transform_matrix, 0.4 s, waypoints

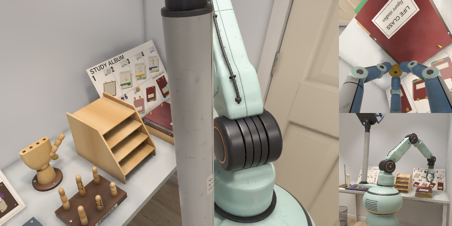R 450 -286 904, 0 1 -100, 88 48 0, 20, tips 0 -17 146, 15 9 146, -17 11 146. Base. Camera -217 412 1482, 58 -57 -59, -69 -72 1
matrix: -0.483 0.875 -0.001 0.450 0.875 0.483 0.006 -0.286 0.005 0.002 -1.000 0.904; gripper: 0.020; thumb: 0.000 -0.017 0.146; index: 0.015 0.009 0.146; middle: -0.017 0.011 0.146
base: 0.000 0.000 0.000

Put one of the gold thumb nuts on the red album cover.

matrix: -0.986 0.165 0.003 0.485 0.165 0.986 0.005 -0.261 -0.002 0.006 -1.000 0.904; gripper: 0.006; thumb: 0.000 -0.008 0.143; index: 0.005 0.003 0.141; middle: -0.006 0.004 0.141
